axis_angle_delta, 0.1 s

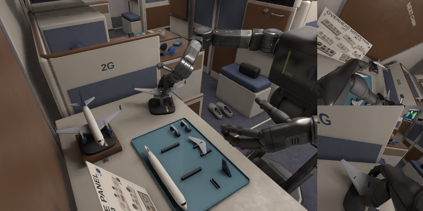R 555 -366 98, 38 -10 -92, -31 -95 -2, 61, tips 15 8 124, 24 87 125, 6 82 125, -10 42 57, -22 42 52. L 592 194 366, 7 -98 -16, -93 -13 34, 96, tips 15 12 123, 21 -106 124, 4 -106 125, -13 -107 122, -28 -104 102. Base. Camera 928 464 694, -31 -73 -60, -91 41 -3

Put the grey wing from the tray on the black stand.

right position: -0.1 0.0 -0.1; rotation: -0.58 -0.40 0.71 0.3; gripper: 4.6; thumb: 0.1 0.7 0.0; index: 0.0 -0.5 0.0; middle: 0.0 -0.1 0.0; ring: 0.0 0.0 0.0; little: 0.0 0.0 0.0
left position: 0.0 0.0 0.0; rotation: 0.10 -0.99 -0.09 0.1; thumb: 0.0 0.0 0.0
base: 0.0 0.0 0.0
